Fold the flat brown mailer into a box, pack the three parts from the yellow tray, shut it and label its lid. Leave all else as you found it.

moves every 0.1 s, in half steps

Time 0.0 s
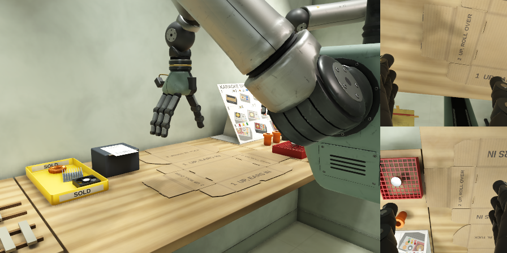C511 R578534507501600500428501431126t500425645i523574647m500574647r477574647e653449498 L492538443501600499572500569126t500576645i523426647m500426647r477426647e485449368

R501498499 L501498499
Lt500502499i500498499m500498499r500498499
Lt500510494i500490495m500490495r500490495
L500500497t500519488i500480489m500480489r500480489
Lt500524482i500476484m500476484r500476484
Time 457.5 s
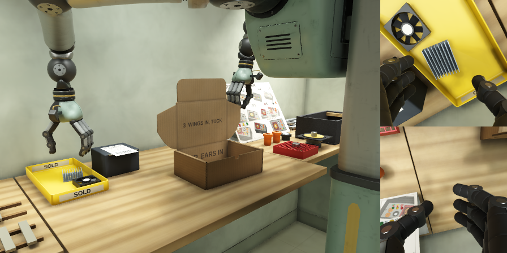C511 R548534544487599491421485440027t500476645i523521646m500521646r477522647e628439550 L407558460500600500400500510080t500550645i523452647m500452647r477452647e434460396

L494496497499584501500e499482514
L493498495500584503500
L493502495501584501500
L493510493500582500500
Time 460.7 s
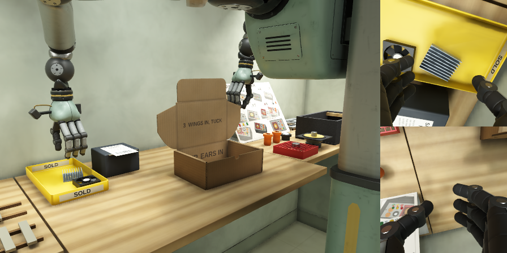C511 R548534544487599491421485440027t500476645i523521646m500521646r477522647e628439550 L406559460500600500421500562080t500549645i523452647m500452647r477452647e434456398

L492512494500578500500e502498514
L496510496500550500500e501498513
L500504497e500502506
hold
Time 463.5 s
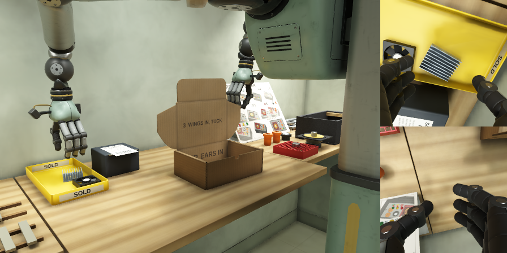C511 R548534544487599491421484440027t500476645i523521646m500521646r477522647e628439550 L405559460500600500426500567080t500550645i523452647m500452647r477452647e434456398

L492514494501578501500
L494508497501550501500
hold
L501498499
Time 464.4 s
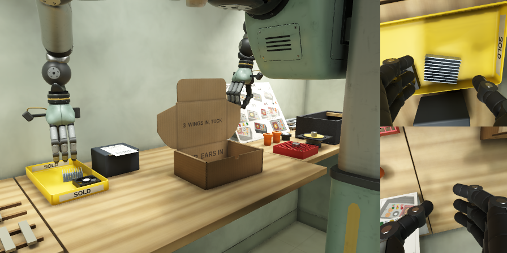C511 R548534544487599491421485440027t500476645i523521646m500521646r477522647e628439550 L404560459500600500447500585080t500549645i523452647m500452647r477452647e434456398

L510486502500416500500t500497500i500501500m500501500r500501500
L511490501500416500500t500498500i500501500m500501500r500501500
L510492502500414500500t500492500i500505500m500505500r500505500
L510496502501414499500t500501500i500501500m500501500r500501500
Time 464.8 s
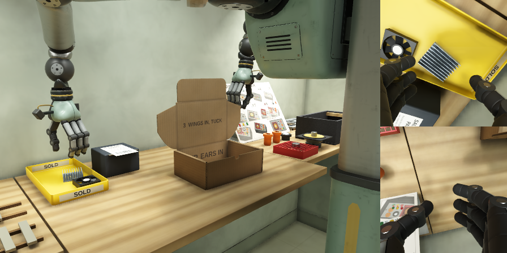C511 R548534544487599491421485440027t500476645i523521646m500521646r477522647e628439550 L406558460500600500407500538073t500545645i523455647m500455647r477455647e434457397

L510500502501414499500
L513504502500416500500
L513508502500414500500
L513512502501422499500
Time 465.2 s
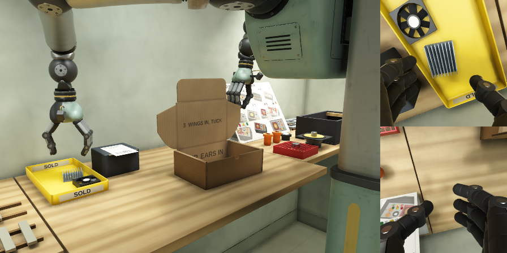C511 R548534544487599491421485440027t500476645i523521646m500521646r477522647e628439550 L408559460500600500403500475073t500546645i523455647m500455647r477455647e434461396

L507510502501450499500
L503502500500482500500
hold
hold
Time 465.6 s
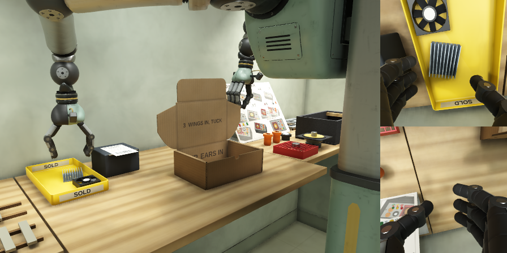C511 R548534544487599491421485440027t500476645i523521646m500521646r477522647e628439550 L409561461500600500411500454074t500546645i523455647m500455647r477455647e434463396

L500492497500536500500t500502500i500498500m500498500r500498500e500484508
L496488496500572500500t500504500i500496500m500496500r500496500
L494484497500584500500i500497500
L496488496499586501500m500498500r500498500
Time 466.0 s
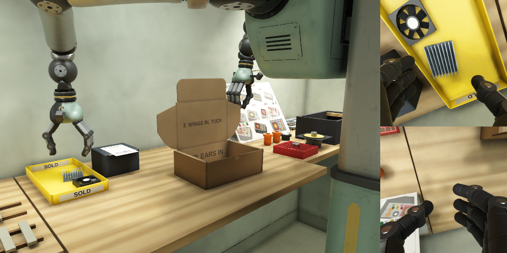C511 R548534544487599491421485440027t500476645i523521646m500521646r477522647e628439550 L408559460500600500401500486078t500548645i523453647m500453647r477453647e434459397

L494492497499584501500
L493494495500586500500
L493500495500584500500
L492504494501586501500
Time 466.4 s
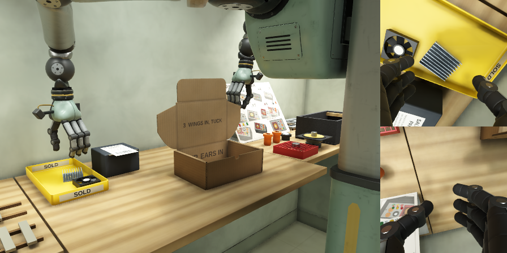C511 R548534544487599491421485440027t500476645i523521646m500521646r477522647e628439550 L406558460500600500416500554081t500550645i523452647m500452647r477452647e434457397

L490510495501586501500e501488513
L492512494500578500500
L494508497499550501500
hold
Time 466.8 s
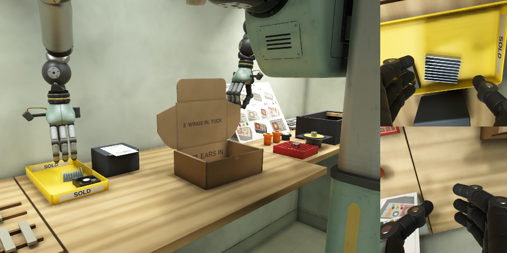C511 R548534544487599491421485440027t500476645i523521646m500521646r477522647e628439550 L404561459500600500455500589081t500550645i523452647m500452647r477452647e434455399

hold
hold
L506492500501466499500t500497500i500502500m500502500r500502500
L508486500501430499500t500496500i500501500m500501500r500501500
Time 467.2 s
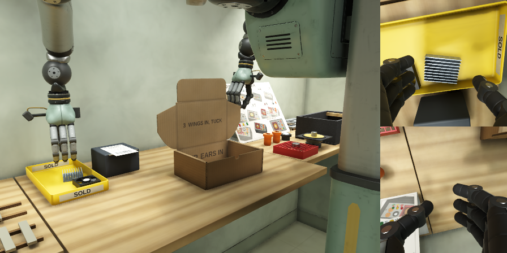C511 R548534544487599491421485440027t500476645i523521646m500521646r477522647e628439550 L404560459500600500448500585080t500550645i523452647m500452647r477452647e434455399

L510486502500416500500t500490500i500505500m500505500r500505500
L510490502500416500500t500498500i500502500m500502500r500502500
L511492501500416500500t500494500i500504500m500504500r500504500
L510494502500414500500t500503500i500499500m500500501r500500501
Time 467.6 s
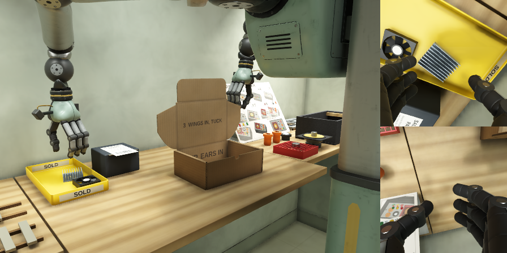C511 R548534544487599491421485440027t500476645i523521646m500521646r477522647e628439550 L406558460500600500408500538071t500544645i523455647m500455647r477455647e434458397

L511500503501416499500i500499500m500499500r500499500
L511504503501416499500t500503500i500499500m500499500r500499500
L513510502500416500500e501514507
L511512503500422500500e501512510
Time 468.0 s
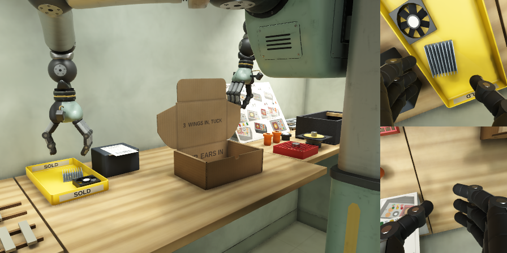C511 R548534544487599491421485440027t500476645i523521646m500521646r477522647e628439550 L407559460500600500401500484074t500546645i523455647m500455647r477455647e434461396

L510508502500450500500e499508511
L506502500
hold
L501498499500500500500
hold
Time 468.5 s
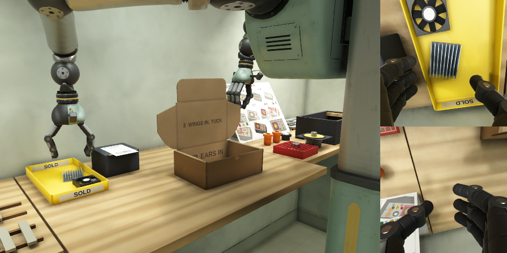C511 R548534544487599491421485440027t500476645i523521646m500521646r477522647e628439550 L409561461500600500411500455074t500546645i523455647m500455647r477455647e434462397

L501496499500506500500t500502500i500498500m500499500r500499500
L500492497500536500500t500504500i500496500m500497500r500497500
L496488496500566500500i500497500
L493486495500582500500i500498500
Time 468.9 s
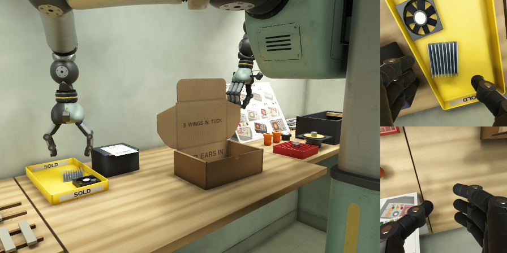C511 R548534544487599491421485440027t500476645i523521646m500521646r477522647e628439550 L408560461500600500402500479078t500549645i523452647m500453647r477453647e434460397

L495488494500586500500
L496492496500586500500m500499500
L495496494500586503500
L492498497501584501500e500486508
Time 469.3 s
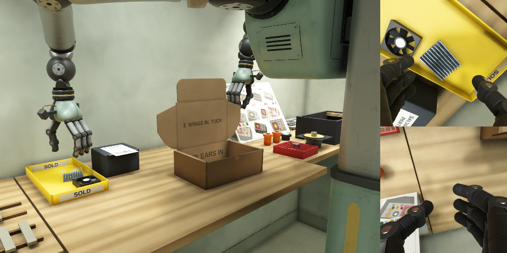C511 R548534544487599491421485440027t500476645i523521646m500521646r477522647e628439550 L407558460500600500409500541080t500550645i523452647m500452647r477452647e434458397

L492504494500586500500e502486514
L490508495499584501500e501488518
L492512494499580501500
L494508497500550500500
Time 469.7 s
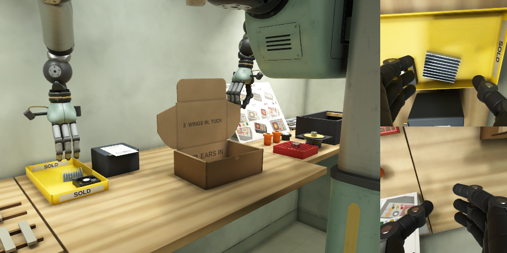C511 R548534544487599491421484440027t500476645i523521646m500521646r477522647e628439550 L404560459500600500450500587080t500550645i523452647m500452647r477452647e434455399

L500504497
L501498499501502501500
hold
hold
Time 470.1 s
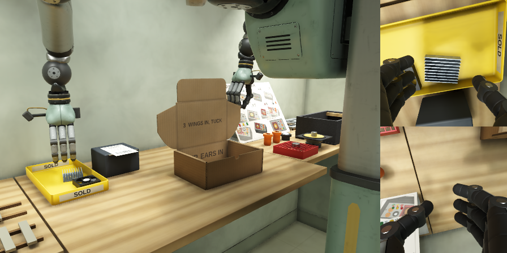C511 R548534544487599491421485440027t500476645i523521646m500521646r477522647e628439550 L404561459500600500457500590080t500550645i523452647m500452647r477452647e434455399

L506492500500466500500t500498500i500502500m500501500r500501500
L508488500500430500500t500495500i500505500m500504500r500505500
L508488500500416500500
L508488500501416499500i500504500m500505500
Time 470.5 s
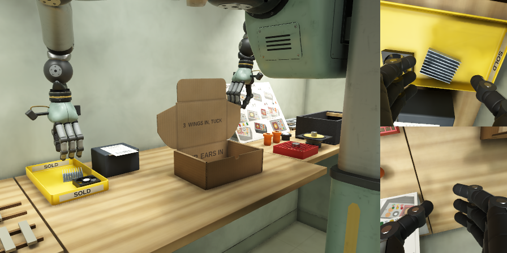C511 R548534544487599491421485440027t500476645i523521646m500521646r477522647e628439550 L405559459500600500424500565075t500547645i523455647m500454647r477456647e434456397

L510492502501418499500m500501500r500501500
L510494502500416500500t500489500i500506500m500506500r500506500
L510500502500416500500t500501500i500501500m500501500r500501500
L511504503501416499500t500501500
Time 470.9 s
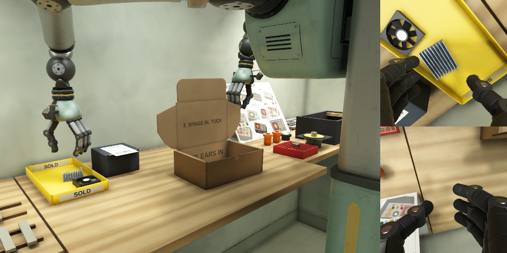C511 R548534544487599491421485440027t500476645i523521646m500521646r477522647e628439550 L406558460500600500401500517066t500542645i523459647m500458647r477459647e434459396

L513510502501416499500t500503500i500498500e498512510
L511512503500422500500
L507508502500452500500
hold
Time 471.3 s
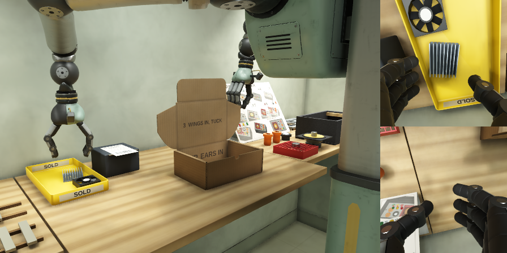C511 R548534544487599491421485440027t500476645i523521646m500521646r477522647e628439550 L408561461500600500408500460069t500544645i523458647m500458647r477458647e434462397

L501498499
hold
L501498499500506500500t500502500i500498500m500498500r500498500
L500492497500534500500t500505500i500495500m500495500r500494500
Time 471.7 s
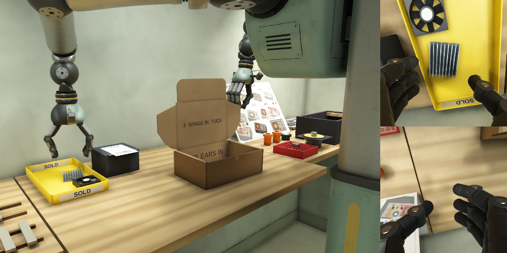C511 R548534544487599491421485440027t500476645i523521646m500521646r477522647e628439550 L408561461500600500409500458069t500544645i523458647m500457647r477458647e434462397

L497486497500566500500t500506500i500494500m500494500r500494500
L495486494500582500500
L495490494499582501500
L495492494499584501500
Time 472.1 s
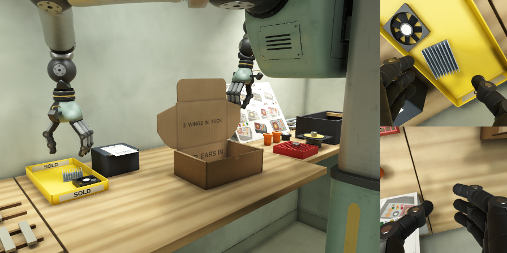C511 R548534544487599491421485440027t500476645i523521646m500521646r477522647e628439550 L407559460500600500401500511080t500549645i523452647m500452647r477452647e434459397

L494494497500586500500e502482511
L493498495500584500500
L493502495500584500500
L492510494500584500500
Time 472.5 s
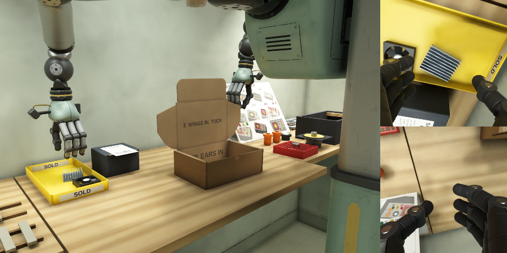C511 R548534544487599491421485440027t500476645i523521646m500521646r477522647e628439550 L405559459501600500427501568080t500550645i523452647m500452647r477452647e434456398

L493514495501578501500
L494508497501548501500
L500502497500518500500
hold
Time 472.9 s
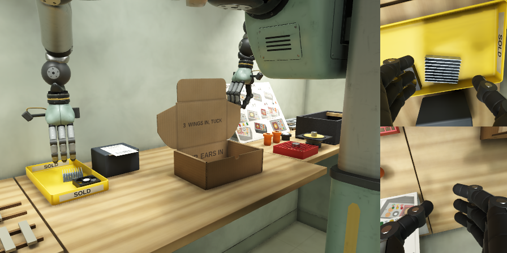C511 R548534544487599491421485440027t500476645i523521646m500521646r477522647e628439550 L404561459501600500457500590080t500550645i523452647m500452647r477452647e434456399

hold
L506492500500464500500t500497500i500502500m500501500r500501500
L508486500500428500500t500498500i500501500m500500499r500500499
L510486502500416500500t500492500i500503500m500503500r500503500
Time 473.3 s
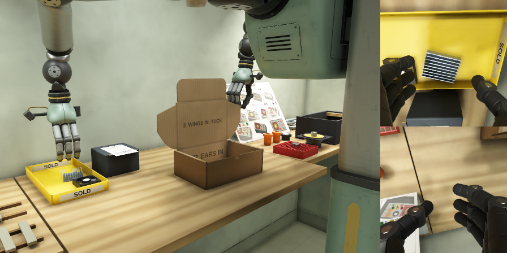C511 R548534544487599491421485440027t500476645i523521646m500521646r477522647e628439550 L405560459501600500435500576078t500548645i523453647m500452647r477453647e434457398

L510490502500416500500t500499500i500501500m500501500r500501500e500506503
L511492501500416500500t500499500i500502500m500502500r500502500e497504503
L511494503500416500500t500492500i500506500m500506500r500506500
L513500502500414500500t500501500i500501500m500501500r500501500
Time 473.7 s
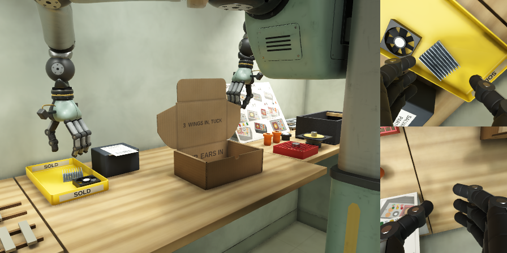C511 R548534544487599491421485440027t500476645i523521646m500521646r477522647e628439550 L406558460500600500403500524072t500545645i523455647m500455646r477455646e434458397

L514504503500414500500t500493500i500504500m500504500r500504500
L514510503500414500500t500504500i500498500m500498500r500498500
L514514503501422499500
L508510500501450499500m500498500
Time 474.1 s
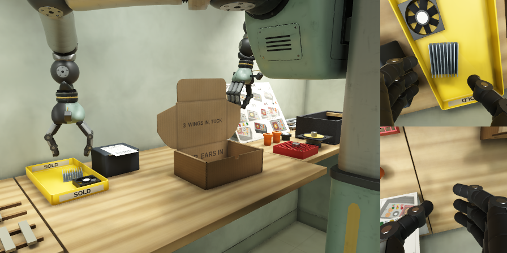C511 R548534544487599491421485440027t500476645i523521646m500521646r477522647e628439550 L409560461500600500407500462071t500544645i523456647m500456647r477456647e434462396

L504502499500482500500
hold
hold
L497492497500536500500t500502500i500498500m500498500r500498500
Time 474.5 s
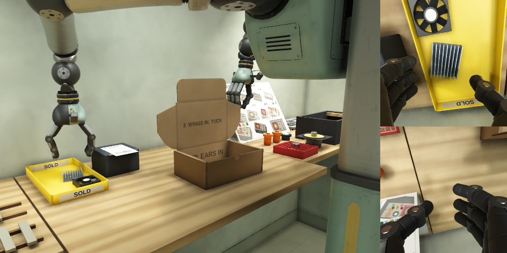C511 R548534544487599491421485440027t500476645i523521646m500521646r477522647e628439550 L409561461500600500411500455073t500546645i523455647m500455647r477455646e434463397

L494486497500572500500t500504500i500496500m500496500r500496500e501482507
L493484495501584501500e498478504
L494488497501586501500m500498500e500480506
L495492494499584501500r500499500
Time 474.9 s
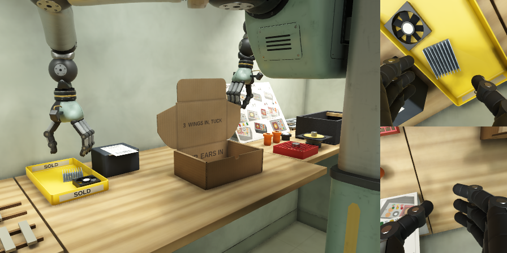C511 R548534544487599491421485440027t500476645i523521646m500521646r477522647e628439550 L408559460500600501401500510080t500549645i523452647m500452647r477452647e434459396

L493494495499586501500
L493500495500584500500
L492504494500586500500
L489508494499586501500
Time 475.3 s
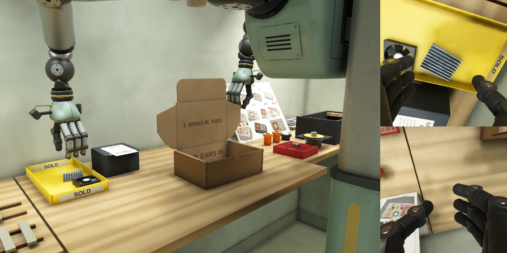C511 R548534544487599491421485440027t500476645i523521646m500521646r477522647e628439550 L406559460500600500421500561080t500550645i523452647m500452647r477452647e434456397

L490512495499580501500
L494510497500550500500
hold
L503498497
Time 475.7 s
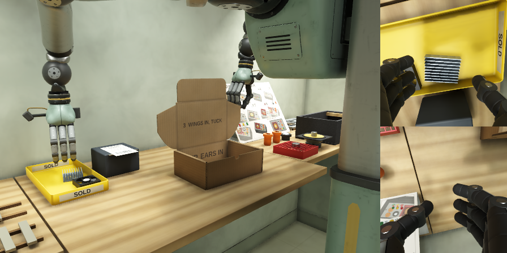C511 R548534544487599491421485440027t500476645i523521646m500521646r477522647e628439550 L404561459500600500457500590080t500550645i523452647m500452647r477452647e434456399

hold
L503496497501494501500t500498500i500502500m500502500r500502500
L504492499500466500500t500495500i500505500m500505500r500505500
L507488502500434500500e498502504
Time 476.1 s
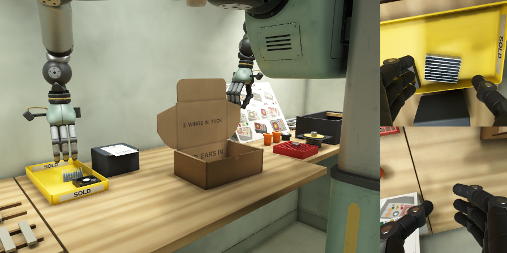C511 R548534544487599491421485440027t500476645i523521646m500521646r477522647e628439550 L404560459500600500447500585077t500548645i523453647m500453647r477453647e434456398

L510488505500418500500i500505500m500505500r500505500e500504506
L511488503500416500500i500504500m500504500r500504500e500508503
L511492501501416499500t500498500e499510499
L510494502501416499500i500502500r500502500
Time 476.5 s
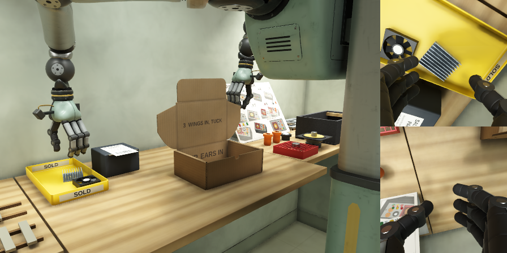C511 R548534544487599491421485440027t500476645i523521646m500521646r477522647e628439550 L406558460500600500411500546070t500545645i523458647m500458647r477458647e434457397

L510498502500416500500t500498500
L513506502500416500500t500491499i500505500m500505500r500505500
L514510503500414500500t500498500i500501500m500501500r500501500
L513514502500422500500t500494500i500503500m500503500r500503500
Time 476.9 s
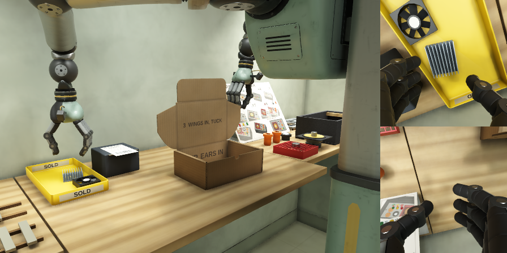C511 R548534544487599491421485440027t500476645i523521646m500521646r477522647e628439550 L408559461500600500403500477061t500540645i523461647m500461647r477461647e434461396

L508508503500450500500t500502500i500498500m500498500r500498500
hold
L501498499
L502500496500500500500i500499500r500499500
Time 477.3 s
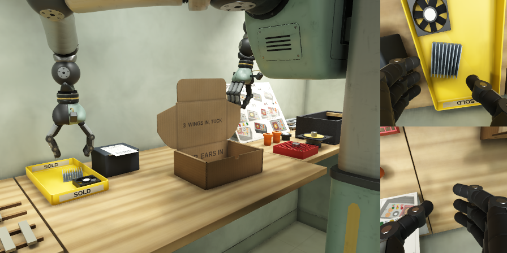C511 R548534544487599491421485440027t500476645i523521646m500521646r477522647e628439550 L409561461500600500410500456063t500541645i523460647m500460647r477460647e434463397

L500498497500506500500t500502500i500499500m500499500r500499500
L499492499500534500500t500505500i500495500m500495500r500495500
L496486496500566500500t500508500i500492500m500492500r500492500
L496486496501582501500e498476504
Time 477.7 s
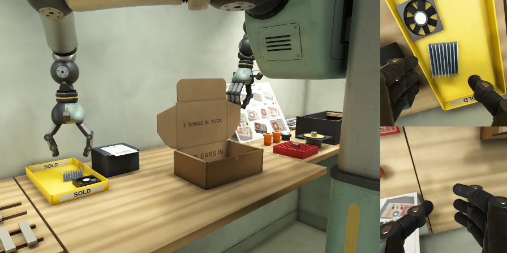C511 R548534544487599491421485440027t500476645i523521646m500521646r477522647e628439550 L409560461500600500404500472069t500544645i523457647m500457647r477457647e434461397

L493488495501586501500t500505500e501476504
L493490495500586500500
L493496495499584501500
L492498497499584501500
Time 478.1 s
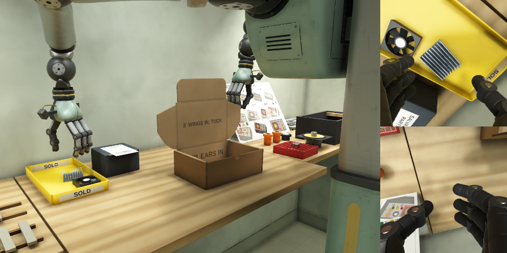C511 R548534544487599491421485440027t500476645i523521646m500521646r477522647e628439550 L407558460500600500409500541080t500549645i523452647m500452647r477452647e434457397

L492504494500586500500
L489510494500586500500
L490514492500578500500
L494508497500548500500
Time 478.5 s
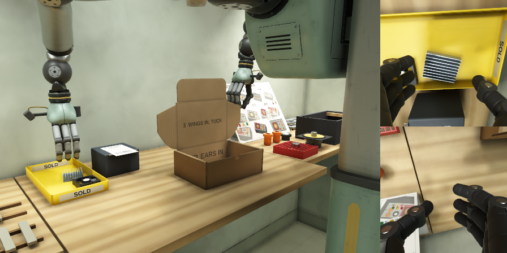C511 R548534544487599491421485440027t500476645i523521646m500521646r477522647e628439550 L404560459501600500450500586080t500549645i523452647m500452647r477452647e434456398

L499500499501518501500
hold
L503498497
L501498499500494500500t500497500i500502500m500502500r500502500
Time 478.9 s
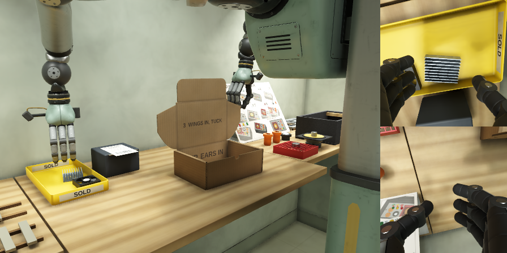C511 R548534544487599491421485440027t500476645i523521646m500521646r477522647e628439550 L404561459500600501457500590080t500549645i523452647m500452647r477452647e434456398

L506492500500466500500t500495500i500505500m500505500r500505500
L510488502500434500500
L510488502500418500500t500497500i500501500m500501500r500501500e500504503
L510488502500416500500t500487499i500506500m500506500r500506500
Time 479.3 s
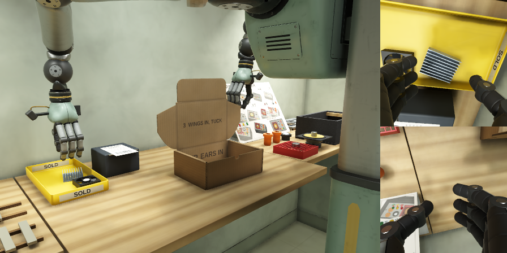C511 R548534544487599491421485440027t500476645i523521646m500521646r477522647e628439550 L405559459500600500424500565072t500545645i523456647m500456647r477456647e434457397

L510490502500416500500t500501500i500502500m500502500r500502500
L510496502501416499500t500496500i500503500m500504500r500504500
L510500502501416499500t500504500i500499500m500499500r500499500
L511504501500418500500
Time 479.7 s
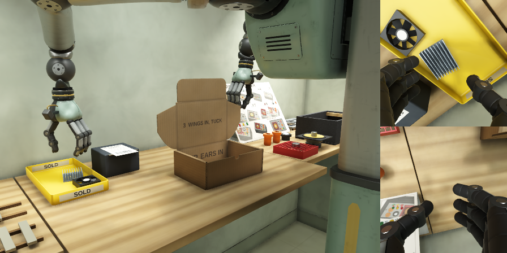C511 R548534544487599491421485440027t500476645i523521646m500521646r477522647e628439550 L407558460500600500400500509065t500542645i523458647m500459647r477459647e434459396

L513510502500416500500
L511514503500420500500
L508510500501450499500
L504502499501482499500e500500506
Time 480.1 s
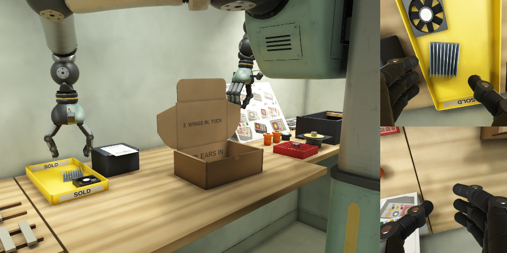C511 R548534544487599491421485440027t500476645i523521646m500521646r477522647e628439550 L409561461500600500409500458068t500544645i523458647m500458647r477458647e434463396

hold
hold
L499490499500536500500t500502500i500498500m500498500r500498500
L496486498499570501500t500505500i500495500m500495500r500495500
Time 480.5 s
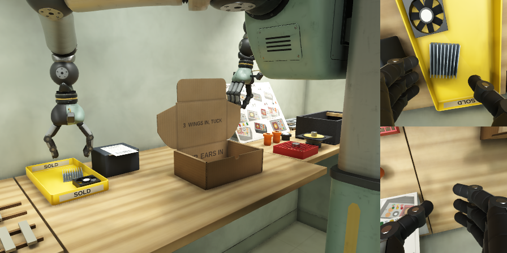C511 R548534544487599491421485440027t500476645i523521646m500521646r477522647e628439550 L409561461500600500409500460068t500544645i523458647m500458647r477458647e434462396

L494486497499582501500t500506500i500494500m500494500r500494500
L495490494500582500500
L495492494500584500500
L495494494500584500500e501482510
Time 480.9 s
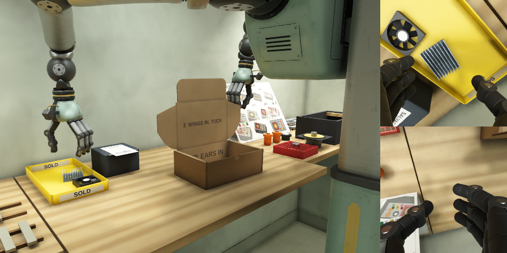C511 R548534544487599491421485440027t500476645i523521646m500521646r477522647e628439550 L407558460500600500404500527079t500549645i523452647m500452647r477452647e434459397

L493498495500584503500
L493504495501582501500
L492510494500582500500
L492512494499578501500
